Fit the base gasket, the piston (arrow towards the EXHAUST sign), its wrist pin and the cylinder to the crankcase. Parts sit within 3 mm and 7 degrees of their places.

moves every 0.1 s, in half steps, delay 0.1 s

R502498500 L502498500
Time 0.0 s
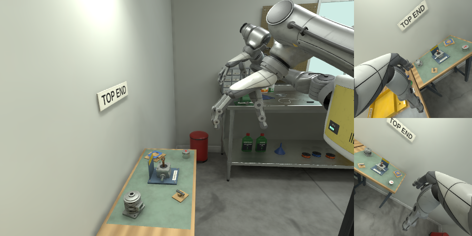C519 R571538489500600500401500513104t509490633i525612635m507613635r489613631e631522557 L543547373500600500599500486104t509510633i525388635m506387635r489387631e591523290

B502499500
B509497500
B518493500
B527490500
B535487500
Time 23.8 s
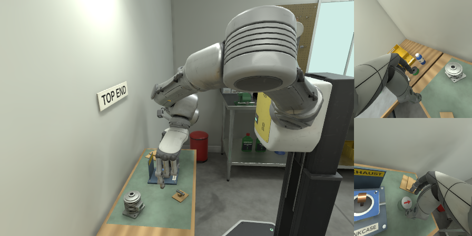C519 R490613458499600502431498572052t513517634i526585636m506585635r489543571e514532518 L492588374500600500537500593043t512490634i516409636m507453580r489457571e535500328

Lt500501500i500501500m501500500r500501500
Lt500502500
Lt500500499m500500501r500500501
Lt500499500
hold
R502500502 Li500501500
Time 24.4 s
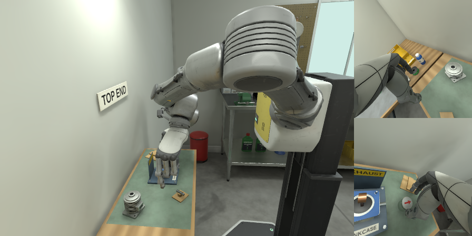C519 R489613458499600502430498572052t513517634i526585636m506585635r489543571e514532518 L492588374500600500537500593042t512490634i516409636m507453580r489457572e535500328

R502508502 Lt501496500i500505500
R504518501 Lt501493500i500508500
R504530501498502500500 Lt502491500i500510500
R504536501 Lt502491500i500505500
R502532502 Lt500503500i500501500
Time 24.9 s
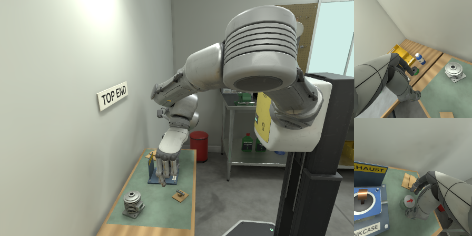C519 R489618458499600501431498572052t513517634i526585636m506585635r489543571e514534518 L492588374500600500537500593030t513482634i516419636m507453580r489457572e534500328

R502520502 Lt499499499i500506499m500500499r500500499
R504510501 Lt500502500i500502500m500501500
Lt501496500i500502500m499500500
Lt500499500m500500501
Lt500495499i500505499m500500499
Lt500499500i499500500m501500500r500500501
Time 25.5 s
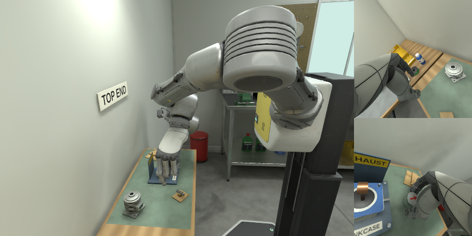C519 R490622458499600501431498572052t513517634i526585636m506585635r489543571e513538517 L492588374500600500537500593025t514479634i517422635m507453580r489457571e535500328

Li500501500
Lt500496500i500503500m500500499r500500499
Lt500499500i500499500m499500500r500500499
Rt500502500i500498500m500498500 Lt500499500r499500500
Rt501505500i500495500m500495500 Lr500500501
Ri500495500
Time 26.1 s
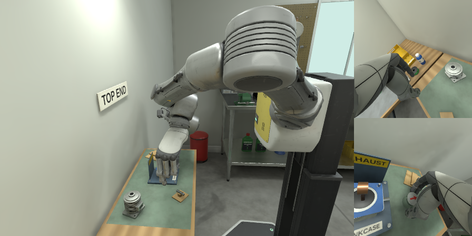C519 R490622458499600501431498572051t513517634i526584636m506584635r489543571e513538517 L492588374500600500537500593023t514477634i516422635m506453580r489457571e534500328

Rt501504500i500494500m500495500
Rt501504500i500494500m500495500
Ri500494500m500495500
Rt501503500i500494500m500495500
Rt500499500i500499500m500495500
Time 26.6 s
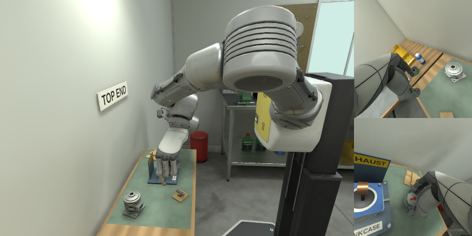C519 R490622458499600501431498572036t514523634i526575636m506576635r489543571e513538517 L492588374500600500537500593023t514477634i516422635m506453580r489457571e534500328

Rm500498500
Rt501508499i499495499m500497499r500500499
Rt502517497i499491498m500495498r500500497
Rt501514497i499493498m500496498r500500497
Rt501514497i499493498m500495498r500500497
Rt501515497i499492498m500494498r500500497
R502496502t501515497i499491498r500500497
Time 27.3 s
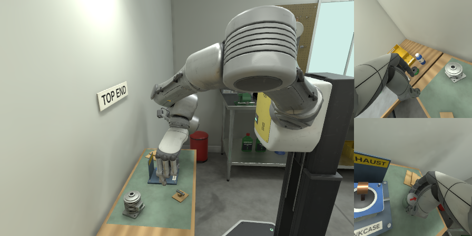C519 R490622458499600501431498572033t514524634i525573635m506574635r489543568e513538517 L492588374500600500537500593023t514477634i516422635m506453580r489457571e534500328

R502484502t501515497m500493498r500500497
R500470502t501516497r500501497
R502456498500494500500t501516497r500501497
R501448494500486500500t501517496r500501497
R498446482500468500500t501517496i499490497m500493497
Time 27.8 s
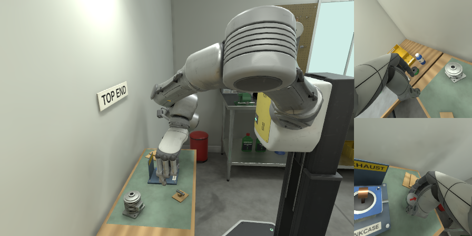C519 R490617457499600501430498572033t514525634i526573636m507574635r489544563e514534518 L492588374500600500537500593023t514477634i516422635m506453580r489457571e535500328

R496450470500452500500t501519495i499489497m500492497r500501498
R494454462500438500500t501521495m500491497r500502499
R491458459500432500500t501521495i498489497
R493460459500428500500t501521495
R491460457498426500500t501521495
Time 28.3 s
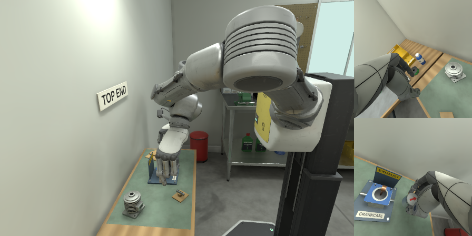C519 R488605450499600501407499536032t514525634i526573635m507574635r489546561e516524521 L492588374500600500537500593023t514477634i516422635m506453580r489457571e535500328

R493460457498426500500t501521495
R493460457498428500500t501521495
R491460457498428500500t501521495
R491462459498428500500t501521495
R492466463496434501500t501521495
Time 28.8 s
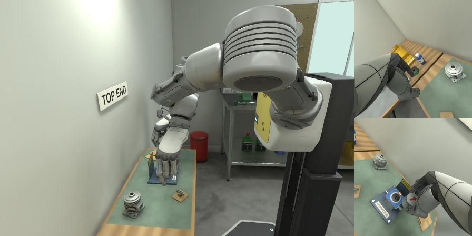C519 R485595438498600501404499473032t514525634i526573635m507574635r489547561e518519528 L492588374500600500537500593023t514477634i516422635m506453580r489457571e535500328

R493474469496444499500t501521495
R495492478498462498500t501521495
R497508486498476500500t501521495
R501520494498488500500t501521495
R504522499t501521495
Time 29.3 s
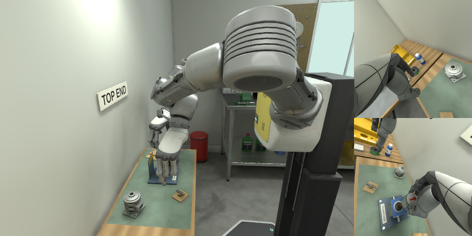C519 R483591430498600500424499435032t514525634i526573635m507574635r489547561e518523531 L492588374500600500537500593023t514477634i516422635m506453580r489457571e535501328

R504514501t501521495
Rt501521495
R502500502t501521494
Rt501521494
Rt501521495
Rt501520495
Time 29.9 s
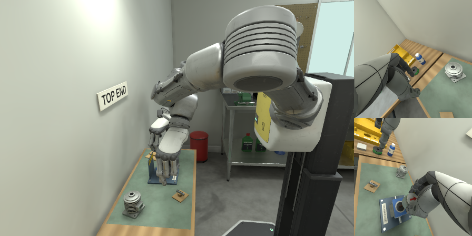C519 R483595430499600499425498434032t514525634i526573635m507574635r489547561e518525531 L492588374500600500537500593023t514477634i516422635m506453580r489457571e535500328

Rt501520495
Rt501521495
Rt501521495 Lt500499500i500501500
R502500502t501521495 Lt501495500i500505500
R502506502500498498500t501521495
R502514500t501521495 Li500505500
R502522502500500498500t501521495 Lt501497500i500505500
R502528502t501521495
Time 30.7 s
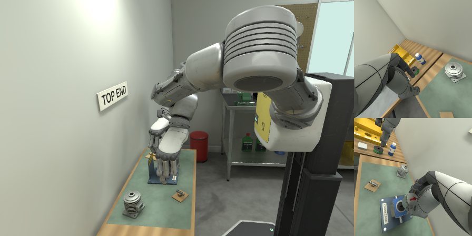C519 R483597430500600499426499433032t514525634i526573635m507574635r489547561e517526531 L492588374500600500537500593016t515472634i517426635m506454580r489457571e535500328

R502530502t501521495 Lt501497500
R502524502t502521495 Lt500499500i500503499
R502516502t502521495 Lt500495499i500507498m500499499r500500498
R502508502t502521495 Lt500499500i499501500m500499501r499500500
Rt502521494 Lt500499500i500501500m500500501r499500500
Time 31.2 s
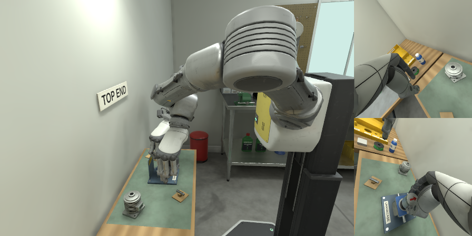C519 R483603430500600499425499433032t514525634i526573635m507574635r489547561e517530531 L492588374500600500537500593008t516468633i517433634m506453579r489457570e535500328

Rt502521494 Lt500495499i501504499m500500499r500500499
Rt502521495 Lt500501500i500499500m500500501r501500500
Rt501520495 Lt500498500i500502500m500500499r501500500
Rt501520495 Lt499503501i499496501m500500501r500500501
Rt501521495
Rt502521495
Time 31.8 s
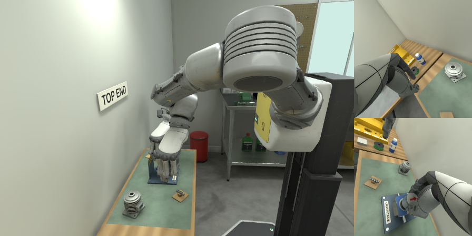C519 R483604430500600499425499433032t514525634i526573635m507574635r489547561e516531531 L492588374500600500537500593008t516467634i517432635m507453580r489457571e535500328

Rt501516496i499492498m500493498
Rt500505499i500497499m500498499
Rt500499500i500501500m500501500
hold
Ri500501500m500501500
Rt500499500i500501500m500501500
Rt500498500i500503500m500503500
Rt499494500i499508500m500507500r500499503
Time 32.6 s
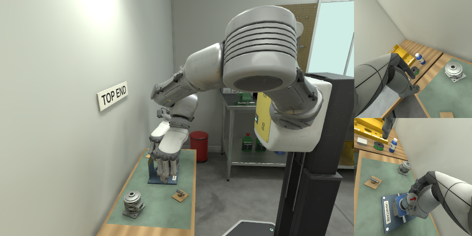C519 R483604430500600499425499433037t514522634i526575635m507576635r489547561e516531531 L492588374500600500537500593010t515468634i517431635m507453580r489457571e535500328

Ri499508500m500507500r500498506
Rt500497500r500497507
Ri500502500r500498507
hold
R502496502r500500503
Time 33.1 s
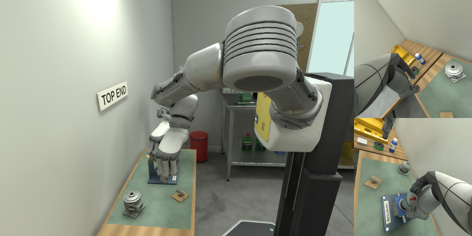C519 R483604430500600499425499433050t513517634i525584635m507583635r489543569e516531531 L492588374500600500537500593010t515468634i517431635m507453580r489457571e535500328

R502484502
R503466503
R500436510
R498408521 L503500503500502500500
R496388538502498500500 L506508511500504500500
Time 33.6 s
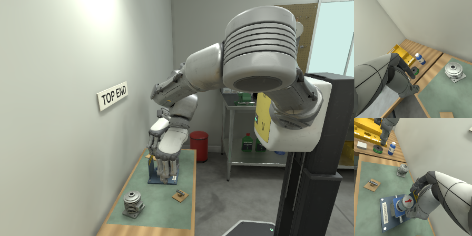C519 R483595431500600499425499433050t513517634i525584635m507583635r489543571e517527532 L492588374500600500537500593010t515468634i517431635m507453580r489457571e535500328

R493382553 L513520524500508500500
R490388557 L523540542500518500500
R491402551500498500500 L532560561500526500500
R492424541 L538574574500530500500e430526566
R494452530 L539578577500532500500e424530576
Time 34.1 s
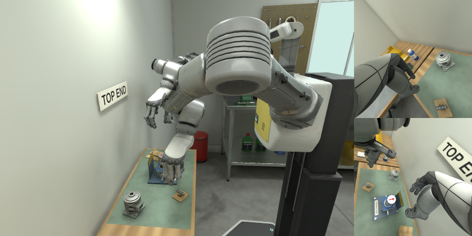C519 R480568443500600499427499432050t513517634i525584635m507583635r489543571e524515542 L497598383500600500550500586010t515468634i517431635m507453580r489457571e528503333

R498482517 L534572564500528500500e433536570
R502506508 L527562549502522500500e449540556
R504512501 L516548525e467534536
R504506499 L508534509
L504518501
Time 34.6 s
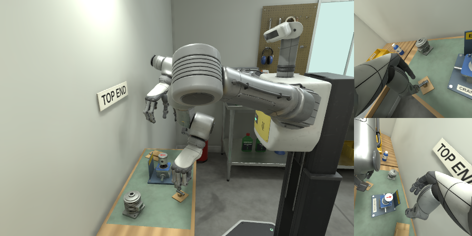C519 R480566446500600500427500432050t513517634i525584635m507583635r489543571e526514545 L503615396500600500565500576010t515468634i517431635m507453580r489457571e513511349

L502506500500500502500
hold
hold
L502496502
hold
hold
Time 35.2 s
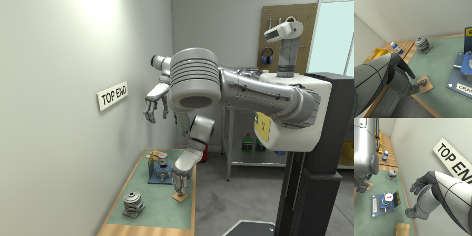C519 R480566446500600500427500432050t513517634i525584635m507583635r489543571e526514545 L503616396500600500565500576010t515468634i517431635m507453580r489457571e512513350

hold
Rt499497500i500504500m500504500 L502512502
Rt499494500i500507500m500507500 L502528502
Rt499491500i500509500m500509500 L504534501
L504530501
L504516501
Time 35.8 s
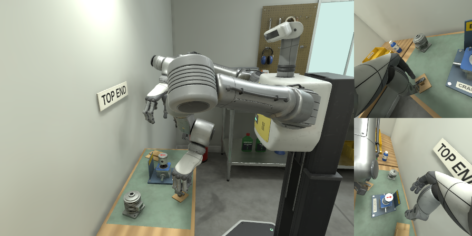C519 R480566446500600500427500432062t512512634i525590636m507590635r489543571e526514545 L503621396500600500565500576010t515468634i517431635m507453580r489457571e510516351

L502506500
Rm500501500 L502498502500500500500
L502498502
hold
hold
hold
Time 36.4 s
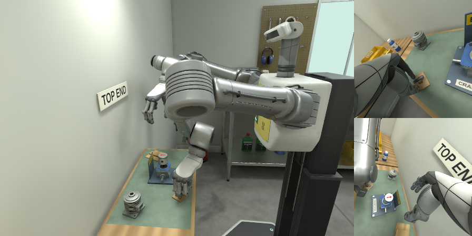C519 R480566446500600500427500432069t512508634i525593636m507594635r489543571e526514545 L503623396500600500565500576010t515468634i517431635m507453580r489457571e509518352

Lt501497500i500502500
Lt501495500i500504500
hold
Lt500496500i500504500
Lt500496500i500504500
Li500504500
Lt501496500i501504500
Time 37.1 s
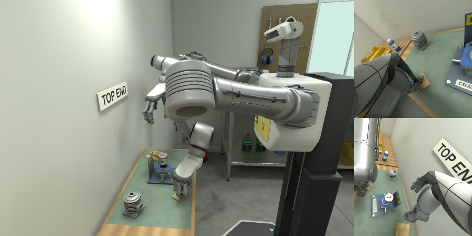C519 R480566446500600500427500432069t512508634i525593636m507594635r489543571e526514545 L503623396500600500565500576001t516462634i517436635m507453580r489457571e509518352

Lt500498500i500501500
Lt500496498i501504498
Lt500492497i501509497m500500497r500500497
Lt501488496i502512496
Lt501489496m500500496r500500497
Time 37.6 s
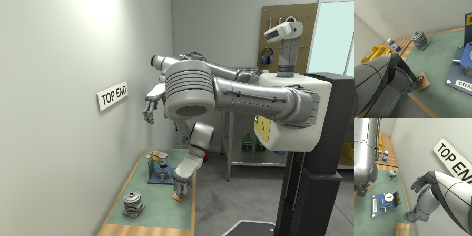C519 R480566446500600500427500432069t512508634i525593636m507594635r489543571e526514545 L503623396500600500565500576000t517460634i517438635m507453580r489457570e509518352

Lt500493498i501506498m500500497r500500497
Lt500495499i500504499m500500497r500500497
L502490502t500495499m500500497r500500497
L502476502i501505498m500500497r500499497
L500462502500504500500t500495498m500500497
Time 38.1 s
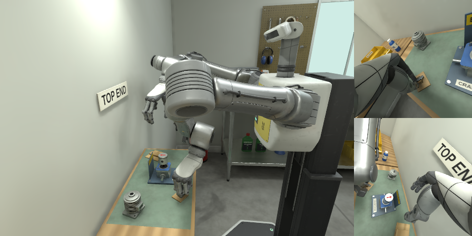C519 R480566446500600500427500432069t512508634i525593636m507594635r489543571e526514545 L503623396500600500565500576000t517460634i517438636m507453574r489456565e509518352

L497450505500508500500
L487448515500520500500
L471450529500538500500
L457458540500554500500
L450462545500564500500e525464484
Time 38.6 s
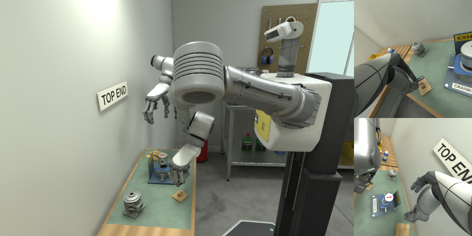C519 R480566445500600500427500432069t512508634i525593636m507594635r489543571e526514545 L500612399500600500576500565000t517461634i518439635m507453572r489455563e514509349

L449466546500568500500t501493498i501506498m500499498r500499499e527468482
L450466545500568500500t501491498i501508498r500499498e526476480
L452468543502564502500t501490497i501509497m500499497r500499498e525484474
L457472540502558502500t501489496i502511496r500499498
L466486532502546502500t501488496i502512495
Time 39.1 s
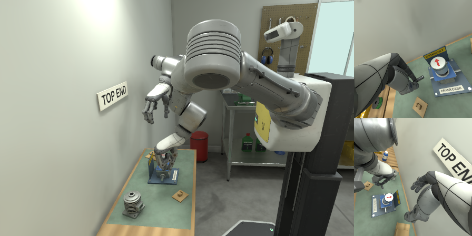C519 R480566446500600500427500432069t512508634i525593636m507594635r489543571e526514545 L487603410501600499599499514000t517460634i517439635m507451569r489454561e521502344

L476502522502532502500t501487496
L488516513502518500500t501487496i502512496
L497524505t501487496
L502522502t501492497i501508497m500500499
Lt500496499i500505498
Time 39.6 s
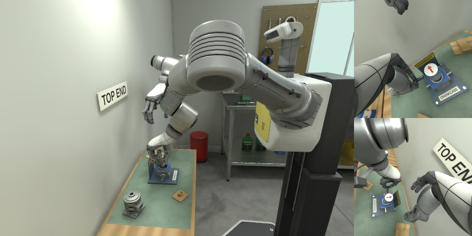C519 R480566445500600500427500432069t512508634i525593636m507594635r489543571e526514545 L482604415501600500599499489000t517459634i518439635m507451568r489454560e521503342

Lm500501501r500500501
Lm500501502
Lr500501502
hold
hold
L503498503502498502500
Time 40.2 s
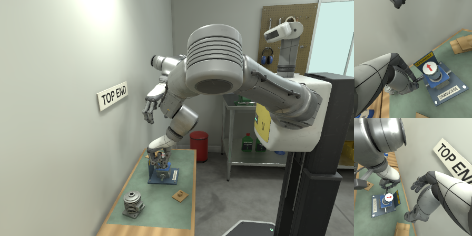C519 R480566445500600500427500432069t512508634i525593636m507594635r489543571e526514545 L482606415501600500599499489000t517461634i517438635m507452569r489454562e520504343

L503498505502496502500
L503500505504496499500
L502500508504496499500
L502498510
L503498514
